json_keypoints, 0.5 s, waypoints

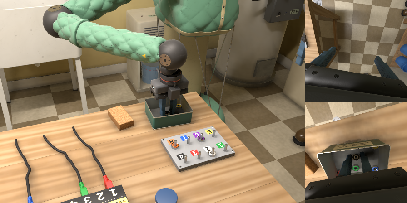R 732 -396 17, 0 0 -100, -14 99 0, 24. L 827 31 220, 0 0 -100, 0 100 0, 110. Camera 1511 -681 655, -77 23 -59, 26 97 4
{"right": {"points": [732.1, -396.6, 137.0, 735.0, -418.3, 16.9, 729.0, -374.3, 17.0]}, "left": {"points": [826.9, 30.6, 340.3, 826.7, 95.8, 220.5, 826.8, -34.2, 220.2]}}

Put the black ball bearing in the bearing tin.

{"right": {"points": [732.0, -396.4, 151.5, 735.3, -421.2, 31.5, 728.4, -370.9, 31.6]}, "left": {"points": [826.9, 30.7, 340.2, 826.8, 95.9, 220.3, 826.9, -34.1, 220.1]}}
